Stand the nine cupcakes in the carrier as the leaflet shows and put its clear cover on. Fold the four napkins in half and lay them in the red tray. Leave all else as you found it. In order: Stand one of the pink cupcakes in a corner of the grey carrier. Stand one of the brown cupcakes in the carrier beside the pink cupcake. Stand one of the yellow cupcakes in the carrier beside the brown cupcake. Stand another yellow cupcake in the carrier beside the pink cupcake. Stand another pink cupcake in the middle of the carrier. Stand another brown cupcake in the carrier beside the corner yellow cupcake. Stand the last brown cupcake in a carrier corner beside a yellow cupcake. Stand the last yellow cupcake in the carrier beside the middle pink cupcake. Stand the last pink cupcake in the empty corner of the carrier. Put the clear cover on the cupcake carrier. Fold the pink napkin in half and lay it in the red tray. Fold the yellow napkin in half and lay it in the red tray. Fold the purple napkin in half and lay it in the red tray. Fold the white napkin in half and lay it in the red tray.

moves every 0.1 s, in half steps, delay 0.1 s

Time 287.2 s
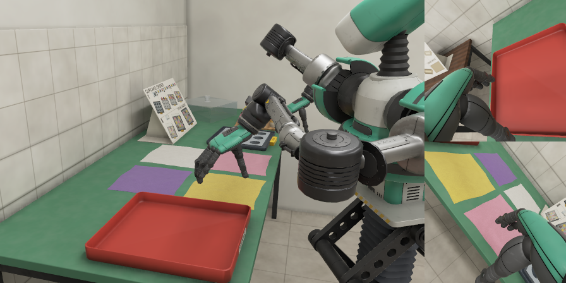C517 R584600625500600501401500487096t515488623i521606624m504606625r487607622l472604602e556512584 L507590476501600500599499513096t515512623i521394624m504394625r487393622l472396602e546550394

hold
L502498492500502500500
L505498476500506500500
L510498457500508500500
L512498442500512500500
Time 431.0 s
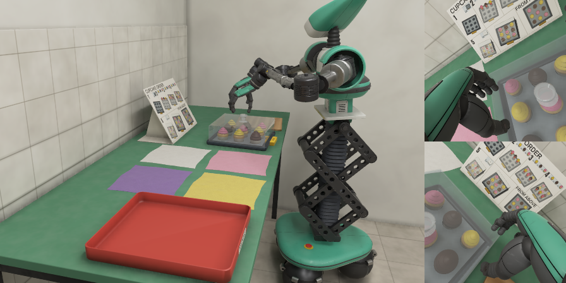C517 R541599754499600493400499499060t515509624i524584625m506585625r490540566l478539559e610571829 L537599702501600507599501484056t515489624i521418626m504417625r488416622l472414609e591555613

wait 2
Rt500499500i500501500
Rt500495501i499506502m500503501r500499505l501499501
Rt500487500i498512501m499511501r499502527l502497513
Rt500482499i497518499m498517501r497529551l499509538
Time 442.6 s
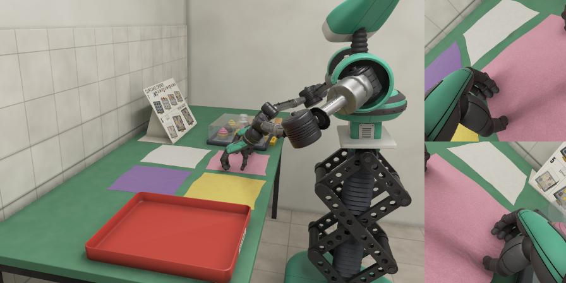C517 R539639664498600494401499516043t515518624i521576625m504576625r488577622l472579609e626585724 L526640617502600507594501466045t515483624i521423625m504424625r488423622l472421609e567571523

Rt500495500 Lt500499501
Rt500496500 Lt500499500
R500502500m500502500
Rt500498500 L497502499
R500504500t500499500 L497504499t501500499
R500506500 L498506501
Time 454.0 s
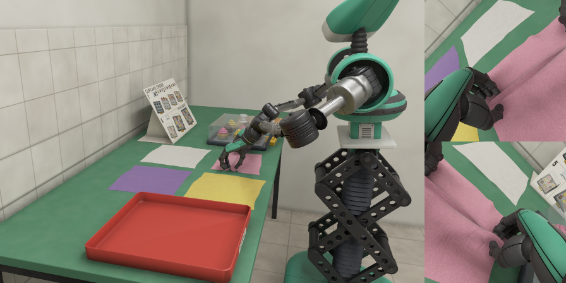C517 R540639662499600498401499514007t516544620i520563624m504570625r487579622l473580610e625586722 L525640618500600502593501462020t516463621i521431624m504426624r488426622l472425609e566572526

Rt499490503r500485499l499487499 Lt499506502m500502501
Rt499493502 Lt499506502r500502500
Rt499486502i501507501m500501501r500503500l500504500 Lr500502500l500502500
Rt499480502i501512501m500508501r500513500l500512500 Lm500502500
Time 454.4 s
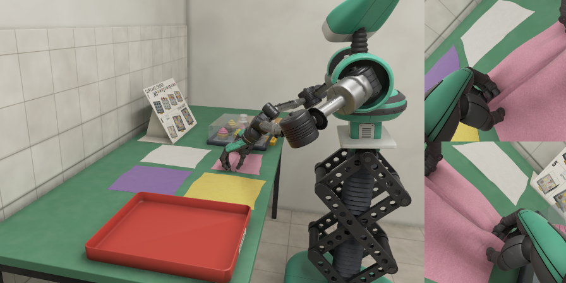C517 R540639662499600499401499514019t515534623i521566625m504570625r487566621l472568609e625586722 L525640618500600502593501462026t515469624i521430625m504426625r488432622l472429609e566572526

Rt500472501i500516501m499515501r501515500l500514500 Li500499500
Rt500465499i500517500m499523499r501514500l500517499 Lt500502500
Rt500463498i500515500m499525499r500515500l500514499
Rt500470496m500521498r500512500
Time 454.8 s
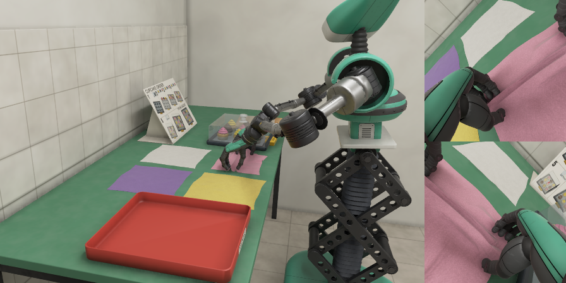C517 R540639662499600498401499515069t515505624i521586626m504591625r488585622l472589609e625586722 L525640618500600502593501462028t515470623i521429625m504426625r488433622l472431609e566572526

Rt500478496m500505500r500507500
Rt500498500m501498501l501501500 Li500499500
Rt500513503m500495501 Lt500502501
Rt500516503m500494501
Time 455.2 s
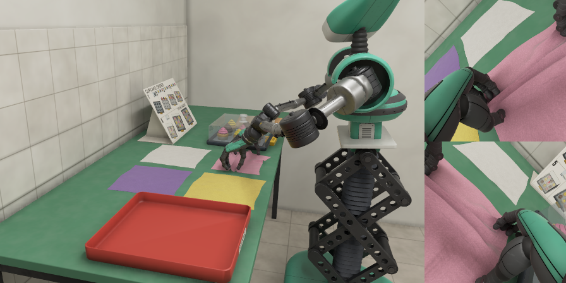C517 R541639662499600498401499515091t515487622i521590626m504597624r488592622l472593608e625586722 L525640618500600502593501462028t515471624i521429625m504426625r488433622l472431609e566572526

Rt500512502m500493501
Rt500509501m500493501
Rt500508501m501492501
Rt500508501m501492501
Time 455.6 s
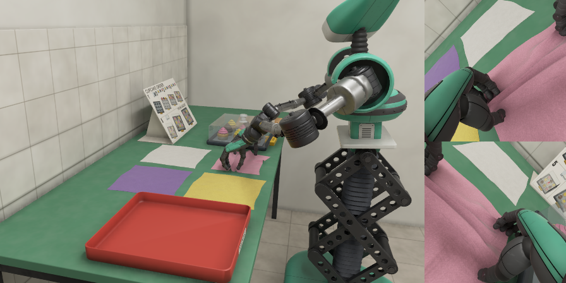C517 R541639662499600499401499514078t515499624i521591626m504594625r488592622l473591608e625586722 L525640618500600502593500462028t515471624i521428625m504427625r488433622l472431609e566572526

Rt500508501
Rm500492500
Rt500507500
Lt500498500i500502500m500502500
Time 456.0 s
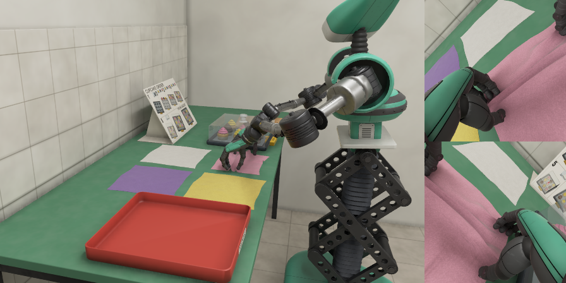C517 R541639662499600498401499514073t515502625i521591626m504590626r488592622l473591608e625586722 L525640618500600502593500462028t515471624i521428625m504427625r488433622l472431609e566572526

Lt501486496i500508499m500505499
Lt503473489i499515496m500509498
Lt504466484i499519494m501512497r500501500l500501500
Li499515495m501511497r500502500l500502500
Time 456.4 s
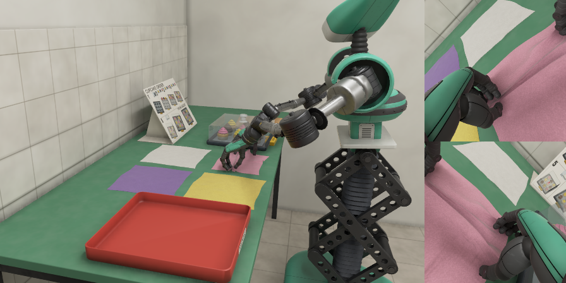C517 R541639662499600498401499514071t515504624i521591626m504590625r488592622l473591608e625586722 L525640618500600502593500462003t517453618i520438623m504432624r488433622l472431609e566572526

Lt502484492i500513496r500503500l500503500
Rm500497500 Lt503484492i500514496m500505499r500504500l500504500
Lt503483491i500515495m500505499
Rt501503501 Lt503482491i500516495m500506499r500503500l500503500
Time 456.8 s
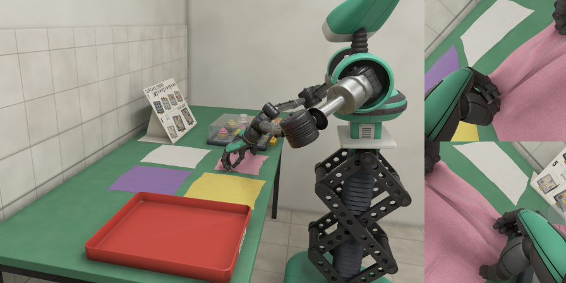C517 R541639662499600498401499514071t515504624i521591626m504589625r488592622l473591608e625586722 L525640618501600502593500462000t517450618i521437624m505438623r488436622l472434609e566572526

Lt503482490i499517494m500506498r500502500
Rm500498500 Lm500507498r500502500l500502500
Lt502481489i499519494r500502500l501502500
Rt501502500 Lm500507498
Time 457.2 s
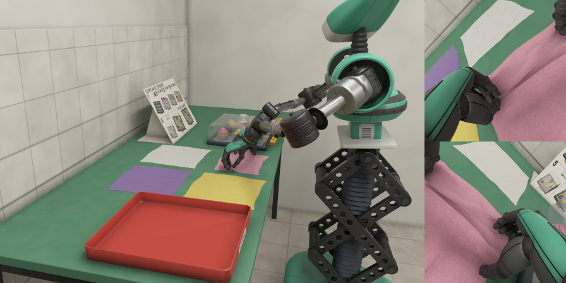C517 R541639662499600498401500514070t515505625i521591626m504588625r488592622l473591608e625586722 L525640618501600502593500462000t516450618i520437624m504439624r488439622l472437609e566572526

Rm499500500 Lt503480489r500502500
Rt501501500 Lt503479488m500507497l500501500
Rm500501500 Li499520492m500507497l500502500
Lm500508497r500501500
Rt501500500m500502500
hold
Lt504478488r500501500
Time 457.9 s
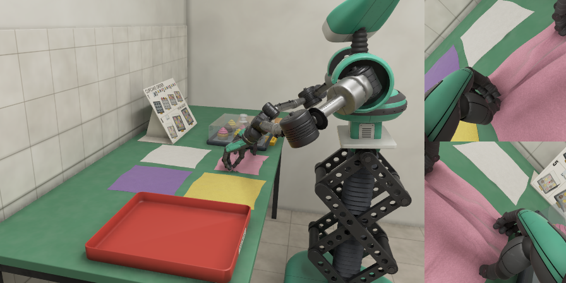C517 R541639662499600498401500514071t515505625i521591626m504589625r488592622l473591608e625586722 L525640618500600502593500462000t516450619i519436625m504440624r488442622l473440609e566572526

Rt501499500m499502500
hold
Rt501498500m500503500 Lt504478487i501521492l500501500
Lm501508496
Li500522492
hold
Rt501498500
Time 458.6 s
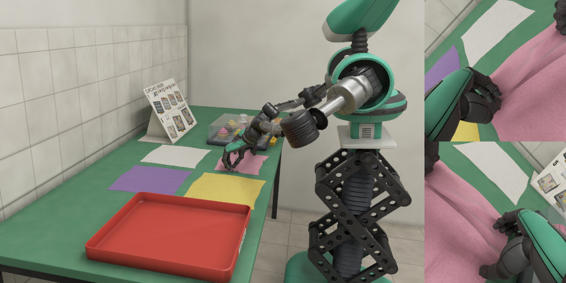C517 R541639662500600498401500514072t515504625i521591626m504591625r488592622l473591608e625586722 L525640618500600502593500462000t517450619i521436625m504440624r488442622l473441609e566572526

Lr500501500
Lm500508497
Rt501497500
hold
Rt501497499m500501501
Rt501496499 Lm500508496
hold
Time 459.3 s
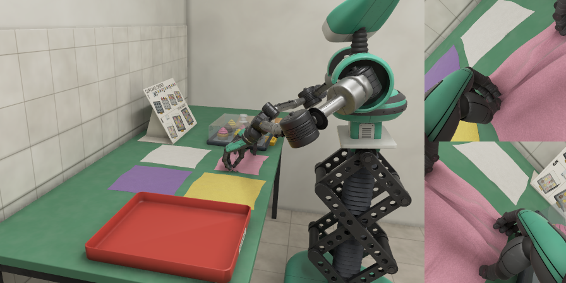C517 R541639662499600498401500514073t515503624i521591626m504591625r488592622l473591608e625586722 L525640618500600502593500462000t517450619i521437625m504440624r488443622l473441609e566572526

Rm500500501
hold
Lt503477487
Rt500500501
Rt500501501
hold
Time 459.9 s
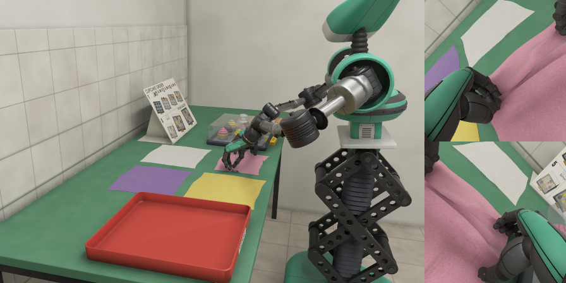C517 R541639662498600499401499515075t516501624i521591626m504591626r488592622l473591608e625586722 L525640618500600502593500462000t517450620i521436626m504440624r488443622l473441609e566572526

Lt503477486i499523491m501509496l500501500
Rt499501500
hold
Rm500499500
Rt499502500
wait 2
Rm501499500
hold
Rt499503500
hold
Rm500498500
hold
Rt498503500
hold
Rt498504500
Rm501497500
Rt498503500i500501500m501498500l499502499
R498504501t498497500i500506500m501504500r500506500l499507497
R498502501t498496500m501505500
Rt498495500m500506500
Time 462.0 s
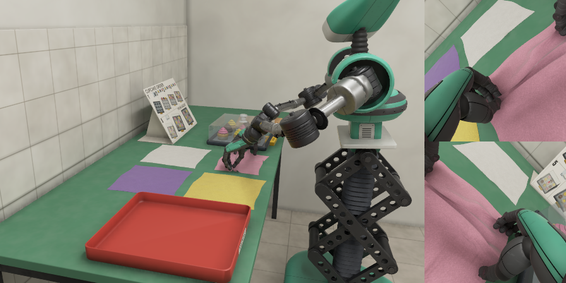C517 R541639662499600498401499515075t515502624i521592626m504592625r488593622l473591608e625586722 L525640618500600502593500462000t517450620i521436626m504440624r488443622l473442609e566572526

Rt499495500m500506500
Rt500496500l500502499
Rt500496500m500503500
R501502502t500496500m499500500
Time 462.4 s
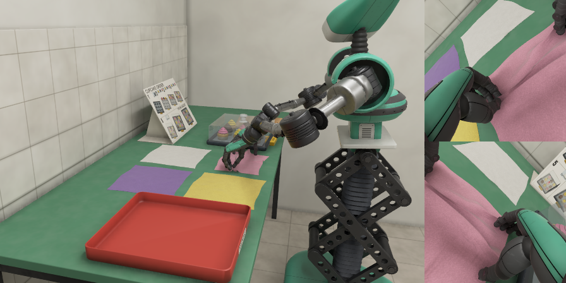C517 R541639662499600498401500515084t514499625i521597626m504598625r488598622l472596606e625586722 L525640618500600502593500462000t517450620i521436626m504440624r488443622l473442609e566572526

Rt500496499m500499500
Rt501498500r500498500l499500500
Rt501505500i500498500m500498500r500495500l500498501
Rt501511502i500495501m500497501
R498504501t501512502
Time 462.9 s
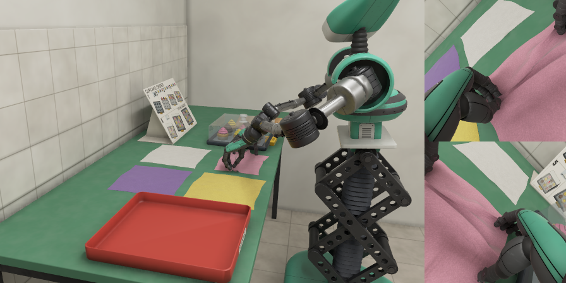C517 R541639662499600498401500515086t514496625i521596626m504598625r488596622l472594607e625586722 L525640618500600502593500462000t517450620i521436626m504440624r488443622l473442609e566572526

Rt501520501i500491501m500494500r500498500
R498506501t502533498i499485500m500490500
Rt503540495i499483499m500488499
Rt503538494i499485499m500490500r500498500l500498501
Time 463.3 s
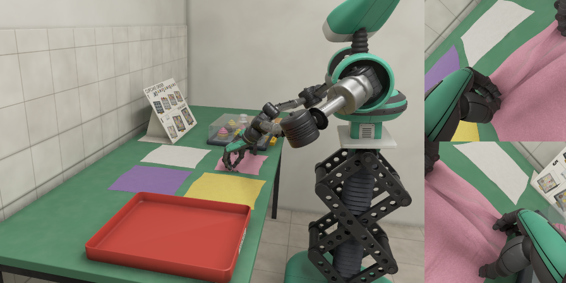C517 R541639662500600498401500514063t514509626i521583627m504591625r488592622l473594608e625586722 L525640618500600502593501462000t517450620i521436626m504440624r488443622l473442609e566572526

Rt504536488i500482496m500485498r500493500l500493502
Rt503527487i500477494m500478497r500487500l500487502
Rt502517491i500478494m500480497r500484500l500484501
R500502500t500509497i500486496m500484498r500482500l500483500
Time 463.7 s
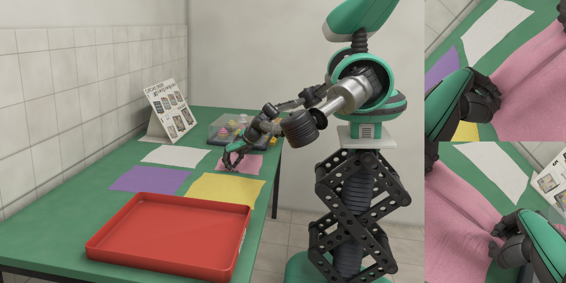C517 R541639662499600498401499514007t518549616i520564623m504576624r488585622l473586610e625586722 L525640618500600502593500462000t517450620i521436626m504440625r488443622l473442609e566572525

Rt500508497i500486496m500491499r500484500l500485499
Rt500510496i500485495m500493499r500488500l500489500
Rt501511495i499483494m500493498r500492500l500492500
Rt500512495m500493498r500495500l500495500
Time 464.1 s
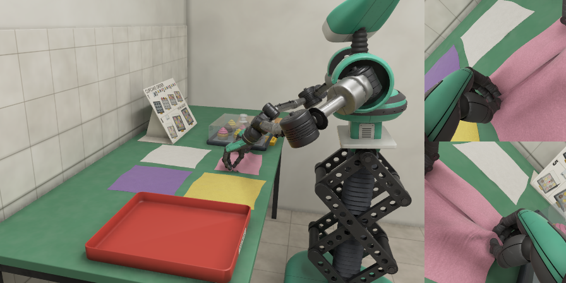C517 R541639662499600498401499515000t519551616i521562624m504562623r488564622l472566609e625586722 L525640618500600502593500462000t517450620i521436626m504440624r488443622l473442609e566572526

Ri499482494m500493498r500496500
Rt501513494i500481493m501493498l500497500
Rt501511495i500482494m501493498r500498500
Rt499506498i500485495m501494498r500498500l500497500 L498504501500500504500t501486493i499518494m500506498r500499500l500498500
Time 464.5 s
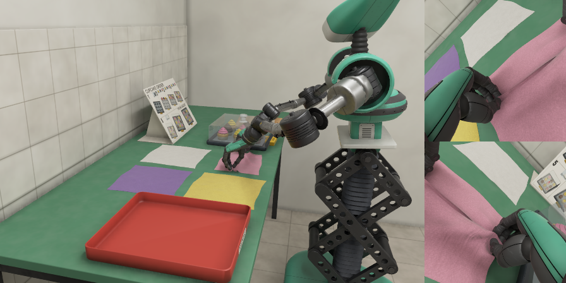C517 R541639662499600498401499515000t519551617i521563625m504561624r488559622l472561609e625586722 L525640618500600502593500462000t517450620i521436626m504440624r488443622l473442609e566572526

Rt499502500i499487496m500496499l500499500 L500502500501500506500t499504501i500509498m500502500r500496500l500496500
Rt497488506i500500501m500507502r499510502l499509501 L500502500t498522505i500498500m500493501r500491500l500491500
Rt496461510i500523503m500524504r499528503l497525501 L498502501501500502500t498531504i500490499m500486500r500485500l500485500
Rt497442506i500542499m500539502r500541500l498536496 L498502501t498539503i500480500m500482500r500482500l500484501
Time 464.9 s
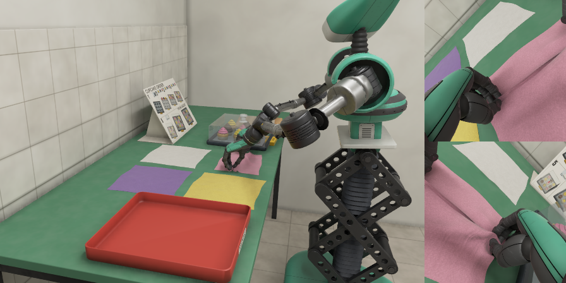C517 R541639662499600498401499515002t517546620i521562625m504563625r487563623l472564610e625586722 L525640618498600503593503462006t516460622i521438625m504439625r488438622l473436609e566572525

Rt499451501i500546498m500538501r501532499l501534492 Lt499535500i500478500m500480500r500480500l499480500
Rt500458494i500532494m500532498r501519498 Lt500537498i500481500m500481500r500485501l501484500
Rt500471492i500511497m500530494r500512498l502510495 Lt501539495i500484500m500481500r500483500l501485498
Rt500480493i500502500m500526494r499510497 Lt501540493i500484500m500482500r500484499l501487496
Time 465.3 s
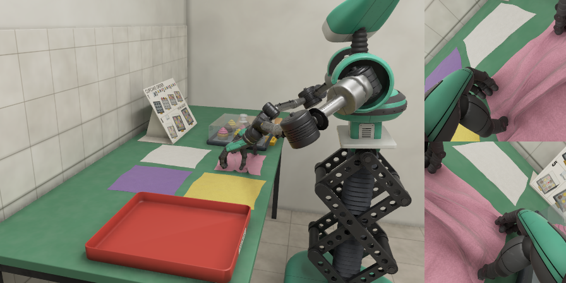C517 R541639662499600498401499515092t515494625i521606624m504596627r488599623l471601604e625586722 L525639618497600503592504462057t515488624i521415625m504417625r488417622l472415610e566572525

Rt500499499i500497501m500518494r499509497 Lt502534489i500484499m500483500r500480499l500489495
Rt500507503m500508497l500502499 Lt500507499m500486500l500491496
Rm500491503r500500501 Lt499494503m500489500l499493496
Rt500505502m500486505r500497501 Lt499486506l499493497
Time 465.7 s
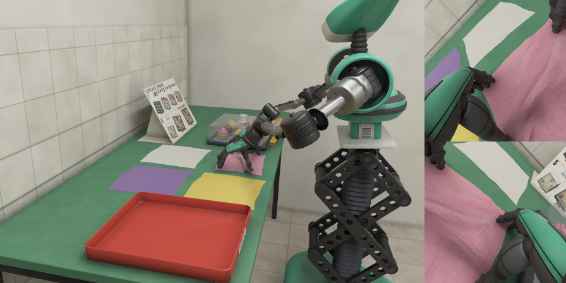C517 R541640662499600498401500515096t515483621i521607624m504622620r487610620l472602603e625586722 L525640618497600503592504462096t516527616i521395624m504396626r487396622l473402606e566572525

Rm500486504 Lt499489505m501500500
Rt500504501m500493502 Lt500493503m500502500
Rm500495501 Lt500493502
Rm500495501
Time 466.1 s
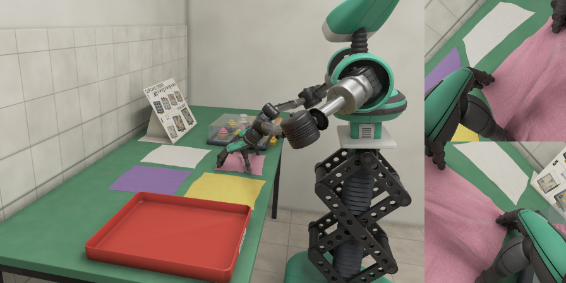C517 R541639662499600498401499515096t515487623i521606624m504609624r487607621l472604602e625586722 L525640618497600503592503462096t515516622i521394624m504392625r487394621l472396602e566572525

Rm500495501 Lt500494502m500501500
Rm500495501 Lt500495502
Rm500495501
hold
Rm500495501
